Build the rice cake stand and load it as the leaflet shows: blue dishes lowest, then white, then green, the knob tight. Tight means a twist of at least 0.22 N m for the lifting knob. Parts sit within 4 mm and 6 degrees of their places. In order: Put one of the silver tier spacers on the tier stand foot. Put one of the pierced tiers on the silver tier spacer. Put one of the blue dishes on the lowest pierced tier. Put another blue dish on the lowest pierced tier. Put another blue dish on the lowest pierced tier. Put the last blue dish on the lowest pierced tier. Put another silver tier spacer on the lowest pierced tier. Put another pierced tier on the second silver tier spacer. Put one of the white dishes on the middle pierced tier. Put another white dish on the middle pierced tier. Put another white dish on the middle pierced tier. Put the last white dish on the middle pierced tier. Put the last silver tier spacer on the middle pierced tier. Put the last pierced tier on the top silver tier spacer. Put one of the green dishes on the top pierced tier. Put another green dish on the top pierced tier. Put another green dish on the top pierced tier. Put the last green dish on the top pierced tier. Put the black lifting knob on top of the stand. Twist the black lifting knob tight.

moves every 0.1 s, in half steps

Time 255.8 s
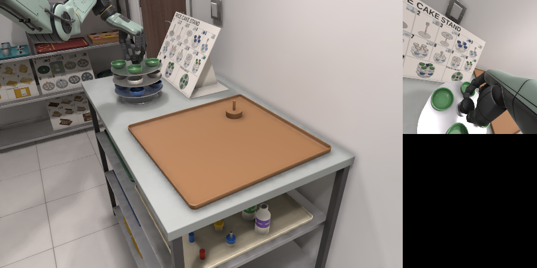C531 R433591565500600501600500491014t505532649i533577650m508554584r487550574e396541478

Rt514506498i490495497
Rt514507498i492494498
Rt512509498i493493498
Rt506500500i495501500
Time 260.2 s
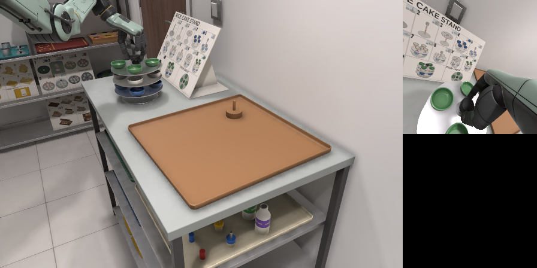C531 R433591565500600501600500491021t518528649i520582650m508554584r487550574e396541478

Rt501496500i499505500
Rt496497500i504503500
Rt487501500i512499500
Rt481507500i518493500
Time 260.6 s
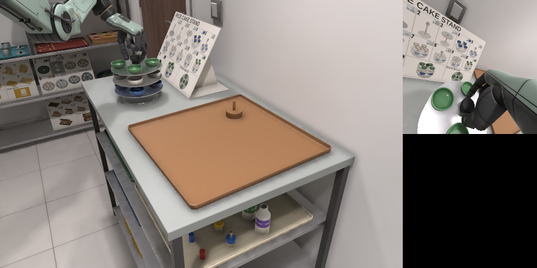C531 R433591565500600501600500491025t511525649i528585650m508554584r487550574e396541478

Rt481511500i518490500
Rt490511499i510490499
Rt500511499i501490499
Rt507511499i495490498
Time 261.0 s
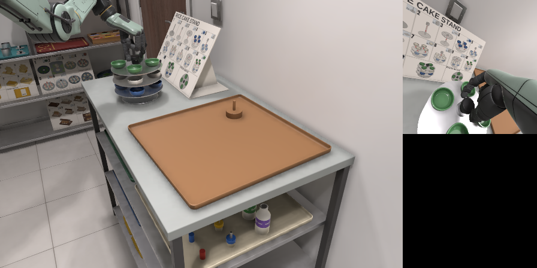C531 R433591565500600500600500491006t498538648i541572650m508554584r487550574e396541478

Rt508509500i494491498
Rt509505501i495495499
Rt509504500i494496498
Rt511503500i493496498
